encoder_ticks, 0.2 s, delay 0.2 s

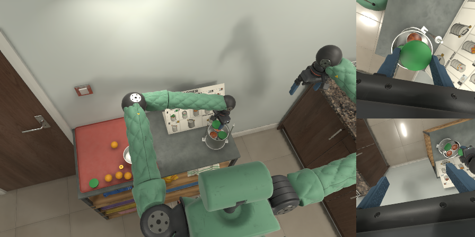R joints 169 82 -132 122 -62 116 -138, 473 -512 694, 0 0 -100, 0 100 0, 110. L joints 93 5 -104 101 92 -82 18, 604 -216 263, -3 12 -99, 98 22 0, 57. Torso joints 879. Base. Camera -71 227 1611, 49 -14 -86, -23 -97 3
3971,2983,551,3433,1343,3368,482,110,3103,2105,868,3199,3094,1110,2254,57,879,0,0,2048

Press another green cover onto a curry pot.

3972,2984,551,3432,1343,3369,481,110,3054,2089,823,3170,3043,1152,2253,49,878,0,0,2048
